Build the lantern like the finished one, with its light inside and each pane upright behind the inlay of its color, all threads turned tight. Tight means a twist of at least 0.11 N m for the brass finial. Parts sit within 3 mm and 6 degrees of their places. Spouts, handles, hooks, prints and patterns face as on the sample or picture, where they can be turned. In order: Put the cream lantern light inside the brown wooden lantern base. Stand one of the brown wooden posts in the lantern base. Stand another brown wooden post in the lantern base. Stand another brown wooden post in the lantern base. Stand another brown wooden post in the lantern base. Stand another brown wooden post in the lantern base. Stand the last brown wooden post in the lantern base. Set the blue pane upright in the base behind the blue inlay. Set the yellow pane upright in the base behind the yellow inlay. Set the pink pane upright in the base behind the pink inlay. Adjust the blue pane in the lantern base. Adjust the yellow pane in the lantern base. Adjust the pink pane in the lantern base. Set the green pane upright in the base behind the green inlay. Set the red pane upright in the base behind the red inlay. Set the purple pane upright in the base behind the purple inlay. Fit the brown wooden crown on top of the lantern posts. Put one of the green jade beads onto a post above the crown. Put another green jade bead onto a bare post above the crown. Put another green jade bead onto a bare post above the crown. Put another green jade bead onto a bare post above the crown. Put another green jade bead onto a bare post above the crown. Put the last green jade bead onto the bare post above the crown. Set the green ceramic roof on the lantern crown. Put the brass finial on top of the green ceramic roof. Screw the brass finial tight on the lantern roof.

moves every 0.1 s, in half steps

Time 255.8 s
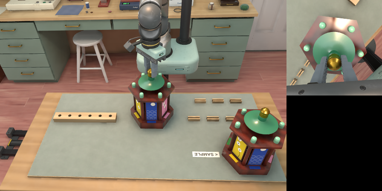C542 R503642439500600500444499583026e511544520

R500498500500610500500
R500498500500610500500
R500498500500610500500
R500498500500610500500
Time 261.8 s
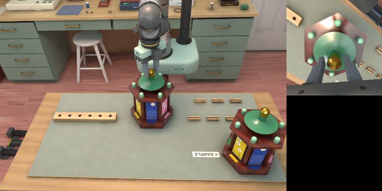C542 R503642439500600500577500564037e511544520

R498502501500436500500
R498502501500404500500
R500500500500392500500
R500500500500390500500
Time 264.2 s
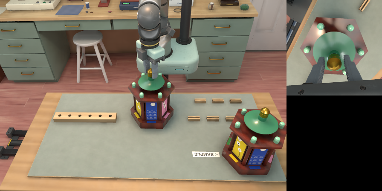C542 R503642439500600500561499420037e510544520

hold
hold
R500500500500518500492
R500500500500538500500
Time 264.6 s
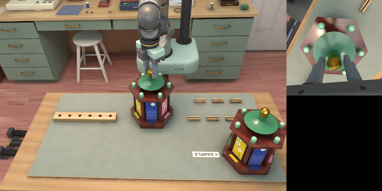C542 R503642439501600500558500418029e510544520

R500500500500568500492
R500500500500596500500
R500500500500608500500
R500500500500610500500
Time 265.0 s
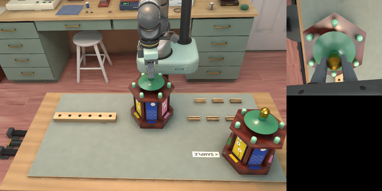C542 R503642439500600500496500400026e510544520

R500500500500610500492
R500500500500610500500
R500498500500610500500
R499498498500610500500
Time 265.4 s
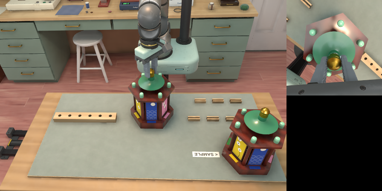C542 R503642439500600499423500436026e511544521

R499498498500610500500
R499498498500610500500
R499498498500608500500
R499498498500610500500
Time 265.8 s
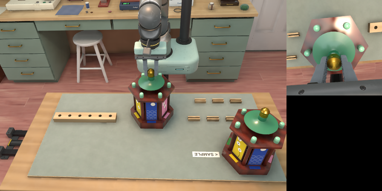C542 R503642439500600500401500514026e511544520

R499498498500610500500
R499498498500610500500
R499498498500610500500
R499498498500610500500
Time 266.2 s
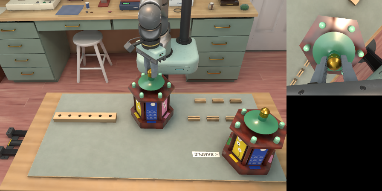C542 R504642439500600500444500583026e511544520

R497498499500610500500
R497498499500608500500
R497498499500610500500
R498498501500610500500
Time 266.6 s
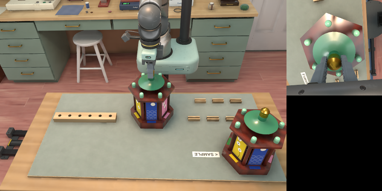C542 R504642439500600500525500597026e511544520

R498498501500610500500
R498498501500600500511
R498498501500546500500
R498500501500486500500
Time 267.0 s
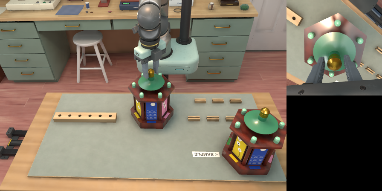C542 R503642439500600500577500564037e511544520

R500502500501436502500
R500502500501404502500
R500500500500392500500
R500500500500390500500
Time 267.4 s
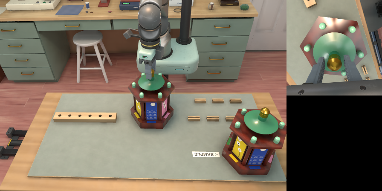C542 R503642439499600500524500597037e511544520

R500500500500390500500
R500500500500390500500
R500500500500392500500
R500500500500392500500
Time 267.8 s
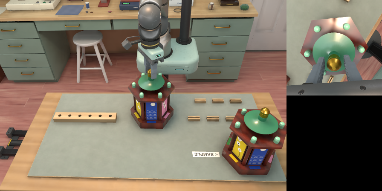C542 R503642439499600500444500583037e511544520

R502500499502390499500
R500500500500390500500
R500500500500390500500
R500498500500390500500
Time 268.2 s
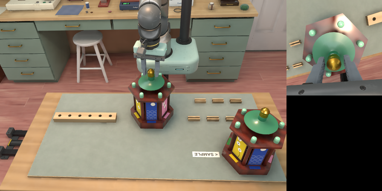C542 R503642439500600500401500514037e511544520

R499500498500390500500
R500500500500392500500
R501500502500392500500
R500500500500390500500
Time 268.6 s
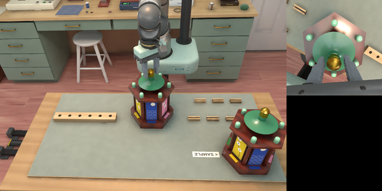C542 R503642439500600500423500436037e511544520

R500500500500390500500
R500500500500390500500
R500500500498390501500
R500500500498390501500
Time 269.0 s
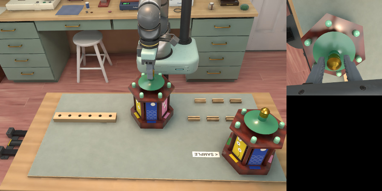C542 R503642439500600500496500400037e510544520

R500500500500390500500
R500500500500398500500
R500500500500438500500
R500500500500478500500
